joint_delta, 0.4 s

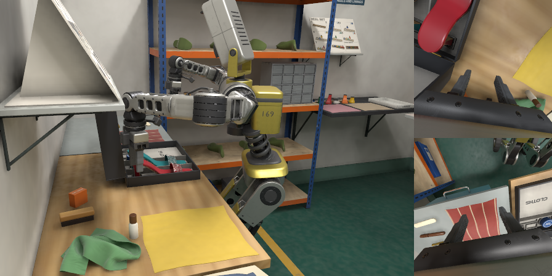R joints 98 83 -78 125 -80 101 -154, 335 -332 182, 9 4 -99, -30 95 1, 70. L joints 119 69 -118 114 -82 85 -108, 391 318 116, 1 0 -100, -51 86 -1, 53. Torso joints 341. Base. Camera 172 1336 531, -1 -95 -30, -100 0 2

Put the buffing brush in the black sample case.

L437476505289482465294500 B500500500
